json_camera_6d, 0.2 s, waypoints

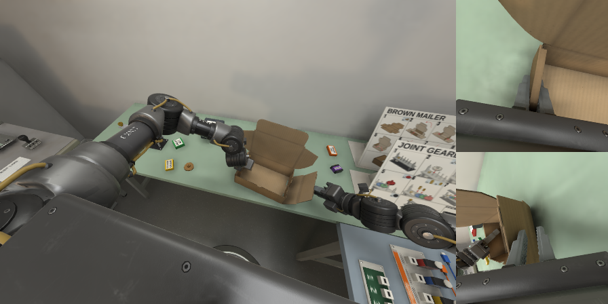R 344 152 616, -34 -10 94, 65 69 31, 18. L 83 57 770, 24 18 95, 88 37 -30, 9. Base. Camera 663, 0 -63 -78
{"right": {"position": [0.344, 0.152, 0.616], "rotation": [0.679, -0.713, 0.174, 0.650, 0.694, 0.308], "gripper": 0.018}, "left": {"position": [0.083, 0.057, 0.770], "rotation": [0.410, -0.910, 0.069, 0.879, 0.374, -0.296], "gripper": 0.009}, "base": [0.000, 0.000, 0.000]}

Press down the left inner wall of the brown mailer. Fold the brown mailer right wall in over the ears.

{"right": {"position": [0.337, 0.126, 0.628], "rotation": [0.679, -0.713, 0.174, 0.650, 0.694, 0.308], "gripper": 0.057}, "left": {"position": [0.084, 0.064, 0.779], "rotation": [0.403, -0.915, 0.016, 0.876, 0.381, -0.296], "gripper": 0.000}, "base": [0.000, 0.000, 0.000]}
